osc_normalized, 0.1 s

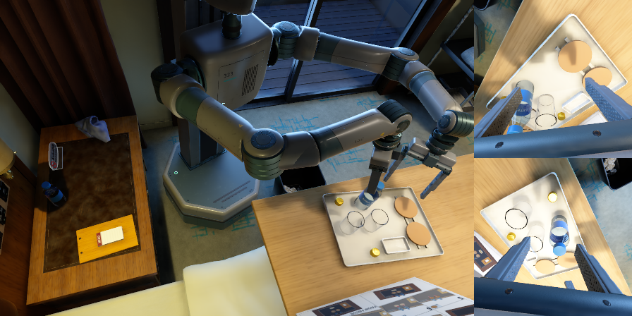R 662 147 973, 24 13 -96, -49 87 0, 82. L 732 277 903, 15 -27 -95, 91 42 2, 116. Base. Camera 763 -543 1769, -41 38 -83, 58 81 9

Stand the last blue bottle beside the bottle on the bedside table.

[0.014, 0.028, -0.002, 0.003, 0.007, 0.006, -0.27, 0.072, 0.051, -0.031, 0.017, 0.013, -0.087, -0.81, 0.000, 0.000, 0.000]
